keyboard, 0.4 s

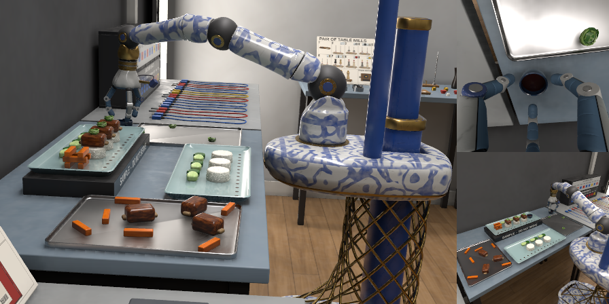R -320 406 1958, -6 100 1, -63 -3 -78, 68, tips 0 -42 147, 36 21 147, -36 21 146. Base. Camera 450, 1 26 97, 100 -5 0

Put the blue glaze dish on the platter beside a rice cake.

> f20 x1
